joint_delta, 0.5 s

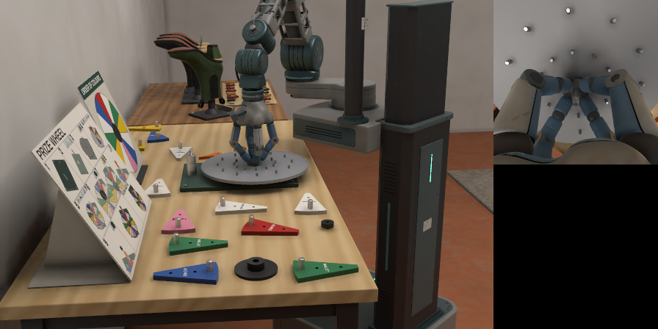R joints -27 -82 27 113 0 40 141, 85 419 60, 0 0 -100, 86 -52 0, 22, tips 0 -20 155, 21 0 155, 0 21 155, -20 0 155. Torso joints 588. Base. Camera -1088 1562 552, 69 -66 -30, -69 -72 -3

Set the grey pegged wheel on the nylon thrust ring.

R500500500500500499500485t500515492i475500485m500475485r526500484 B500500500
